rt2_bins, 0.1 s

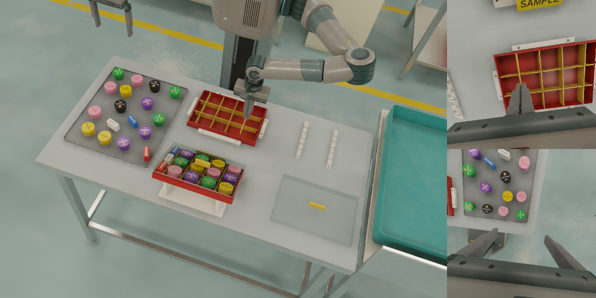R 415 -437 234, 0 0 -100, 0 -100 0, 128. L 482 160 56, 0 0 -100, 2 -100 0, 2. Base. Camera 1521 318 1277, -57 -13 -81, -33 94 8

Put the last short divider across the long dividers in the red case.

0 128 128 128 128 128 128 0 128 128 126 128 128 128 255 128 128 128
